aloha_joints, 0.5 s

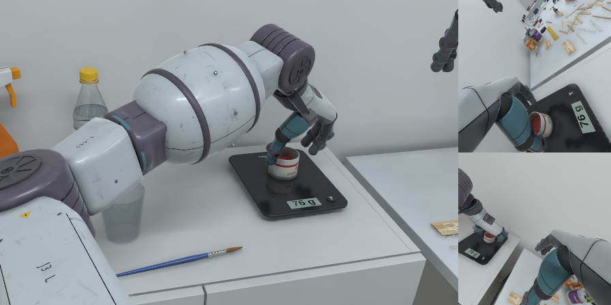R joints 105 60 -37 111 -114 98 -144, 733 -361 274, 0 0 -100, 100 0 0, 119, tips 21 -14 152, 30 130 154, 6 130 155. L joints 115 16 -73 81 66 -63 -13, 881 -143 78, 30 12 -95, -34 94 1, 80, tips 21 -7 153, 30 -108 155, 5 -108 155. Torso joints 288. Camera 37 273 579, 83 -28 -48, -29 -96 7
[2.003, 0.285, -1.279, 1.419, 1.150, -1.095, -0.224, 0.67, 0.021, -0.007, 0.153, 0.030, -0.108, 0.155, 0.005, -0.108, 0.155, 1.838, 1.048, -0.640, 1.934, -1.982, 1.716, -2.507, 1.00, 0.021, -0.014, 0.152, 0.030, 0.130, 0.154, 0.006, 0.130, 0.155, 0.288]

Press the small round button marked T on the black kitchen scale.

[2.038, 0.303, -1.243, 1.452, 1.384, -1.319, -0.142, 0.68, 0.022, -0.007, 0.153, 0.030, -0.108, 0.155, 0.005, -0.108, 0.155, 1.838, 1.047, -0.640, 1.933, -1.983, 1.716, -2.507, 1.00, 0.021, -0.014, 0.152, 0.030, 0.130, 0.154, 0.006, 0.130, 0.155, 0.288]
